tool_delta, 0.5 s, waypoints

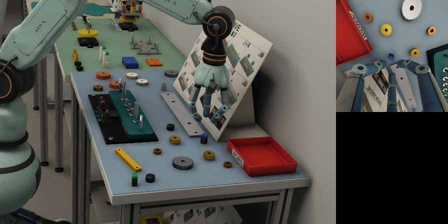R 146 555 1254, -2 100 0, -83 -2 56, 28, tips 0 -22 146, 19 11 147, -19 11 147. Base. Camera 639, 3 40 91, 100 -8 0

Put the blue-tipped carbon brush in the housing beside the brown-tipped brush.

R499492555501499495501i500500500m500500500 B500500500
